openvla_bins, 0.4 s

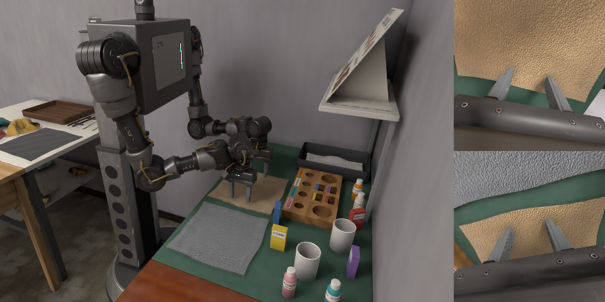R 49 169 1091, 1 89 45, -91 -18 38, 55. L 131 92 1247, 1 90 44, -90 -18 39, 55. Base. Camera 668, 1 -89 -45

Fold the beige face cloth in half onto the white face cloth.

128 130 129 129 127 130 128 128 130 129 130 127 131 128 128 128 128
